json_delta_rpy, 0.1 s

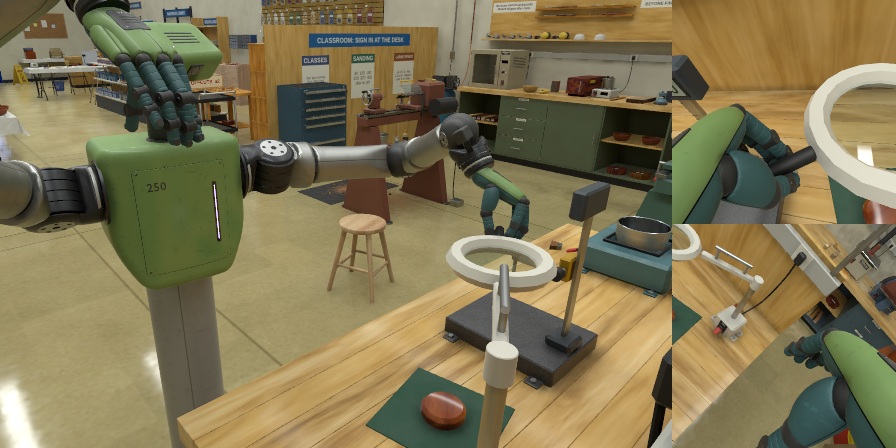R 439 -107 541, 0 0 -100, 93 37 0, 96, tips 15 -12 123, 21 106 124, 4 106 125, -13 107 122, -28 104 102. L 540 438 296, 21 -34 -92, -82 -57 2, 2, tips 15 -37 125, 21 -53 126, 4 -56 125, -12 -51 121, -27 -56 109. Camera 1044 -257 647, -77 52 -37, 56 83 0

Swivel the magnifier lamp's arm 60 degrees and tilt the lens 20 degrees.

{"left": {"position": {"x": -13.3, "y": -13.3, "z": 3.2}, "rotation": {"roll": 0.6, "pitch": 0.6, "yaw": 2.2}, "grip": 0.01, "middle": {"middle_x": 0.0, "middle_y": 1.7, "middle_z": 0.0}}}
